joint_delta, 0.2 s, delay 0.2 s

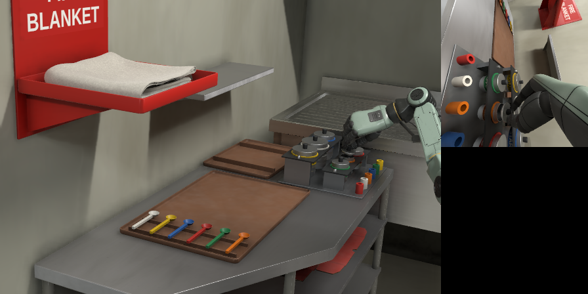R joints -3 30 93 51 -90 -100, 710 207 114, 61 28 -74, -29 95 12, 2, tips 19 41 149, 22 71 150, 8 53 80, -13 50 71. Torso joints 545. Base. Camera -1286 713 716, 95 -5 -30, -3 -100 5

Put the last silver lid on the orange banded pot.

R497499500491498502498t501505499i501495499m500500500r500500499 B500500500
